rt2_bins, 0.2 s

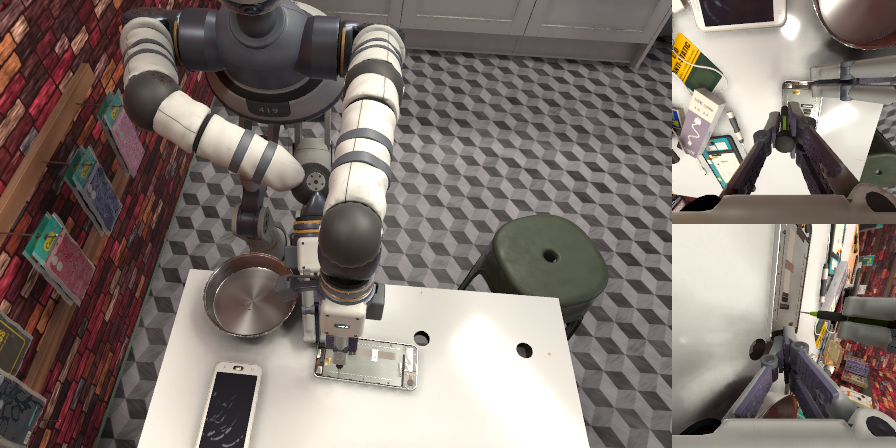R 579 156 23, 82 11 -56, 55 8 83, 0. L 630 195 90, 15 -1 -99, -99 3 -15, 10. Camera 891 196 745, -59 -3 -81, -8 100 2

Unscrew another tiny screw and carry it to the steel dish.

0 128 128 127 128 128 128 255 128 127 128 142 130 45 254
